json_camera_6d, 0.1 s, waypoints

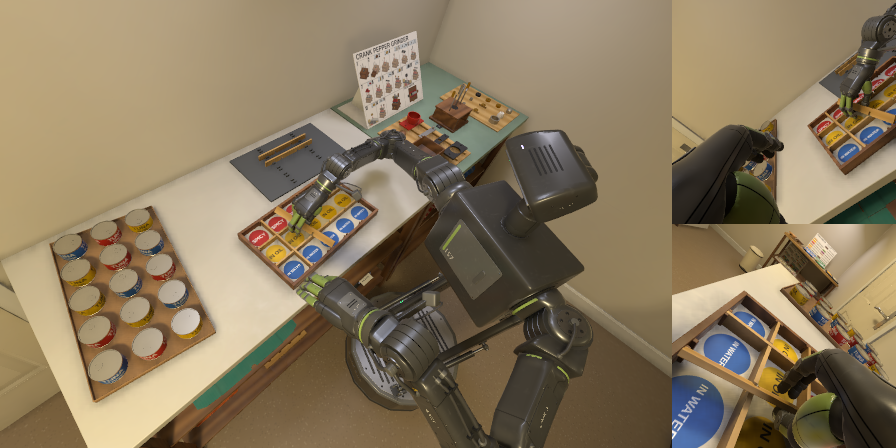R -102 10 1013, -28 67 69, -64 41 -66, 17, tips 16 47 121, 21 78 125, 4 80 125, -9 40 61, -20 34 60. L -8 162 639, -30 38 87, 61 78 -13, 96, tips 15 12 123, 21 -106 124, 4 -106 125, -13 -107 122, -28 -104 102. Base. Camera 851, 12 -59 -80
{"right": {"position": [-0.102, 0.010, 1.013], "rotation": [0.716, 0.626, -0.309, -0.637, 0.406, -0.655], "gripper": 0.017, "thumb": [0.016, 0.047, 0.121], "index": [0.021, 0.078, 0.125], "middle": [0.004, 0.080, 0.125], "ring": [-0.009, 0.040, 0.061], "little": [-0.020, 0.034, 0.060]}, "left": {"position": [-0.008, 0.162, 0.639], "rotation": [0.732, -0.496, 0.468, 0.611, 0.781, -0.127], "gripper": 0.096, "thumb": [0.015, 0.012, 0.123], "index": [0.021, -0.106, 0.124], "middle": [0.004, -0.106, 0.125], "ring": [-0.013, -0.107, 0.122], "little": [-0.028, -0.104, 0.102]}, "base": [0.000, 0.000, 0.000]}

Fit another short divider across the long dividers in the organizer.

{"right": {"position": [-0.100, 0.005, 1.014], "rotation": [0.777, 0.550, -0.307, -0.573, 0.413, -0.708], "gripper": 0.017, "thumb": [0.016, 0.047, 0.121], "index": [0.021, 0.079, 0.125], "middle": [0.004, 0.080, 0.125], "ring": [-0.010, 0.040, 0.061], "little": [-0.020, 0.034, 0.060]}, "left": {"position": [-0.009, 0.161, 0.639], "rotation": [0.728, -0.497, 0.472, 0.613, 0.781, -0.123], "gripper": 0.096, "thumb": [0.015, 0.012, 0.123], "index": [0.021, -0.106, 0.124], "middle": [0.004, -0.106, 0.125], "ring": [-0.013, -0.107, 0.122], "little": [-0.028, -0.104, 0.102]}, "base": [0.000, 0.000, 0.000]}
